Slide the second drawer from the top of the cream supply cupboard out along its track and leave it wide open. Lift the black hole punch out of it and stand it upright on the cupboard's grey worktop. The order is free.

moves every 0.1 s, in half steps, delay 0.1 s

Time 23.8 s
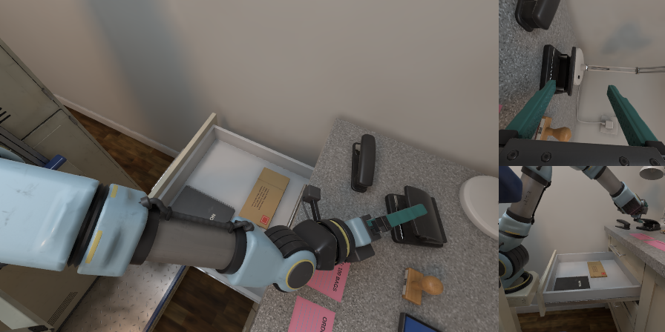C561 R575598279592523532525403497080e437543263

done
